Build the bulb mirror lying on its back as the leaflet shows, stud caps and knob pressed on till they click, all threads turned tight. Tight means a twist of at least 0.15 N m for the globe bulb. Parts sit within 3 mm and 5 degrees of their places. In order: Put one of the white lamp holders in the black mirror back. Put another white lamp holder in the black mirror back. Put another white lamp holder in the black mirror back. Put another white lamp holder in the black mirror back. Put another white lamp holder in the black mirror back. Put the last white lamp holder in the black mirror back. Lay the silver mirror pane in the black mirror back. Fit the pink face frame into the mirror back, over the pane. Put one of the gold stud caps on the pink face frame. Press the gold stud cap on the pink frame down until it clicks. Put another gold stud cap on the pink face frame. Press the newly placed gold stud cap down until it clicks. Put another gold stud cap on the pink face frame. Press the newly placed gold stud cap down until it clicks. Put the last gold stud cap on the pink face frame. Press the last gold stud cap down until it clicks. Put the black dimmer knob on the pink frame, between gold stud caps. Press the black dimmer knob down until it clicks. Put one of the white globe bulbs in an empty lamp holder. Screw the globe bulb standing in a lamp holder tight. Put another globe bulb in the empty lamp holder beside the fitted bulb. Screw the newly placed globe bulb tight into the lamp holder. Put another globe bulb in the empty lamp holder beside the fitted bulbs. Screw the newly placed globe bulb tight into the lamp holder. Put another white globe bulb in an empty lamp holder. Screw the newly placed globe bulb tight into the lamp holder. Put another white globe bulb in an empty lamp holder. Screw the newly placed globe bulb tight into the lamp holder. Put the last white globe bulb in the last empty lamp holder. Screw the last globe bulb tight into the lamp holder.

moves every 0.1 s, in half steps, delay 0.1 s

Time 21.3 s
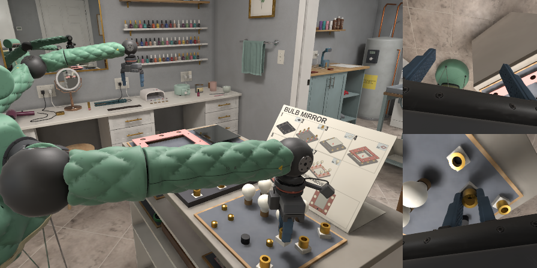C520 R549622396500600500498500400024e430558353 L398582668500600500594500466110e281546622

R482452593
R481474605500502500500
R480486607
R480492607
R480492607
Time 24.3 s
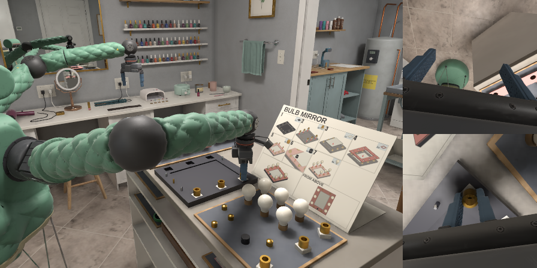C520 R537635485500600500495500400024e464557382 L398582668500600500594500466110e281546622

R498498499501500498514
hold
hold
hold
R497490497
R497466497
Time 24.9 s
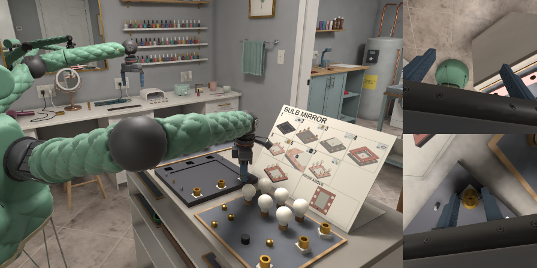C520 R537636485500600500495500400038e464557382 L398582668500600500594500466110e281546622

R498442493500498500500e505504504
R505422472500496500500e496500494
R513418447500492500500
R522436419500490500500
R528464400500486500500
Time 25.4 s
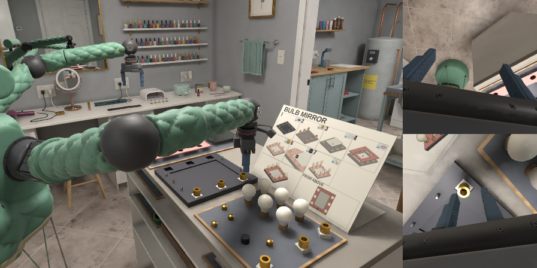C520 R539620477500600500499500400038e458554376 L398582668500600500594500466110e281546622

R533486393500484500500
R533492391500484500500
R533496393498484499500
R531496390498484499500
R531494392500486500500
